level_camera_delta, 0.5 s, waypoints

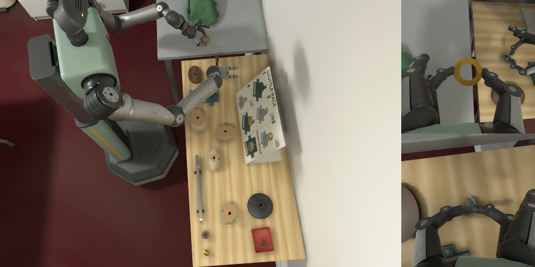R 51 1521 948, 14 84 52, 99 -13 -6, 13, tips 0 -17 129, 23 102 129, 0 14 131, -23 101 130. L -30 1417 1108, 68 73 -2, -2 0 -100, 46, tips 0 33 144, 23 -78 145, 0 -31 146, -23 -78 145. Base. Camera 1548, -3 94 35, 100 4 0

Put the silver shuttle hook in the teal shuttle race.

R500492500500512500501t500500500i500500500m500500500r500502498 L500500499500500500486t500468488i500500500m500547477r500500500 B500500500
